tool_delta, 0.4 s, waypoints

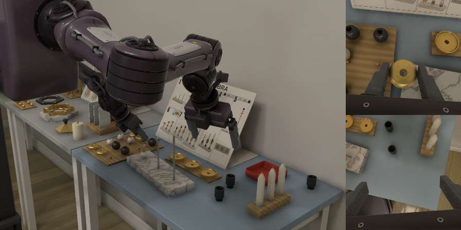R 112 438 1028, 24 90 36, 84 0 -55, 110. L -121 612 1462, 47 80 38, 63 -1 -77, 43. Base. Camera 709, 0 34 94, 100 0 0

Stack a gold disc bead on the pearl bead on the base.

R500501501 L499554464501500499492 B500500500
